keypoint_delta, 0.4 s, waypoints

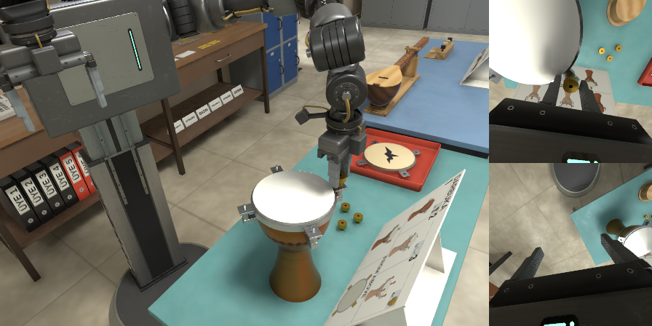R -330 235 539, 0 100 0, 80 0 60, 110. L 161 470 601, 0 100 1, 66 0 75, 35. Base. Camera 780, -6 57 82, 100 10 0

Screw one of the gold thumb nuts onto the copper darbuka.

R500500500 L500500500491500488509500512 B500500500
